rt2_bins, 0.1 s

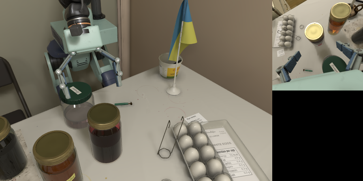R 540 -137 178, 54 -7 -84, -15 -99 -1, 138. Camera 1023 -301 569, -67 42 -61, 52 85 2

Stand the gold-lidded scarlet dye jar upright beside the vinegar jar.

0 125 128 131 128 128 128 0
